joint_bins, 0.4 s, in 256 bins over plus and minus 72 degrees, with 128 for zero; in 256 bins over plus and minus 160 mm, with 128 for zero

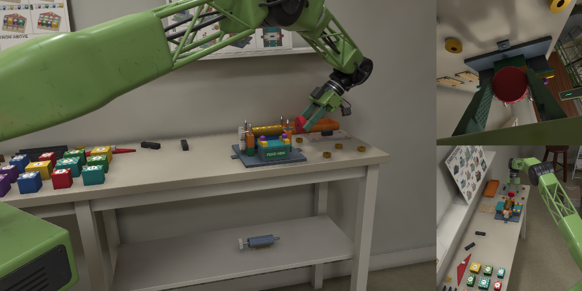R joints 14 71 50 22 98 29, 1000 -137 80, -48 50 -72, -73 -68 1, 54. Torso joints 681. Base. Camera -22 -498 382, 79 53 -32, 54 -84 -5

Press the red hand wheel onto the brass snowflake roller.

128 128 131 129 127 127 108 128 128 128 128
